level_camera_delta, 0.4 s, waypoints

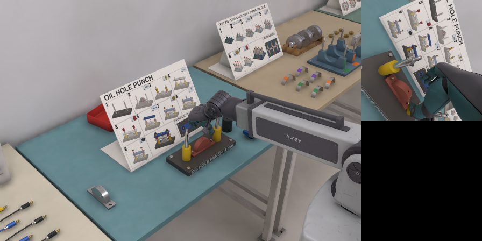R 82 923 1283, 25 92 32, -79 0 61, 62, tips 15 9 122, 21 87 123, 4 85 123, -12 86 120, -28 87 105. Base. Camera 1858, 0 57 82, 100 0 0

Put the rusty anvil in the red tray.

R499558501500499500489t500506500i500495500m500490500r500491500l500495502 B500500500
